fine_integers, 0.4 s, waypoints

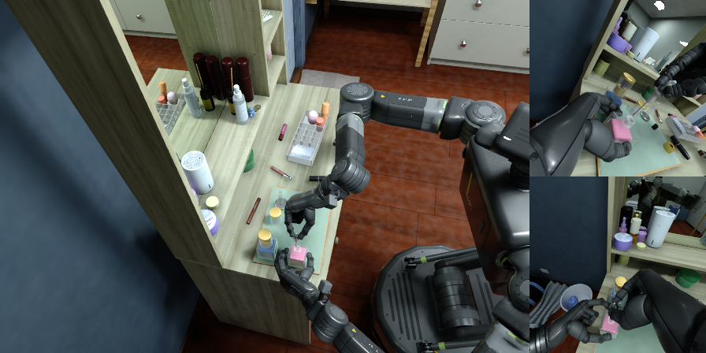R 549 15 170, 16 47 -87, 94 -35 -1, 1, tips 15 34 124, 16 56 126, 6 44 66, -10 42 59, -22 40 53. L 550 26 55, -14 -93 -34, -99 15 0, 48, tips 16 -15 125, 24 -78 125, 6 -78 125, -10 -42 56, -22 -41 51. Base. Camera 534 505 1154, 8 -56 -82, -100 -2 -9
54935,1461,16984,-22856,-15733,-5928,122,1529,3372,12425,1623,5584,12574,633,4403,6605,-981,4227,5863,-2180,4045,5337,54952,2633,5467,13283,-15456,9295,4791,1557,-1508,12456,2407,-7766,12500,601,-7832,12510,-1024,-4217,5610,-2173,-4139,5068,0,0,0

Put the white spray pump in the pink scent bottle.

54923,1615,14618,-22823,-15594,-5549,5,1605,3910,12258,1708,5085,12398,631,4403,6617,-985,4234,5864,-2154,4041,5345,54964,2667,5467,13289,-15456,9296,3294,1615,-2660,12324,2326,-7197,12451,584,-7232,12401,-1000,-4158,5637,-2102,-4056,5116,-2,-7,0
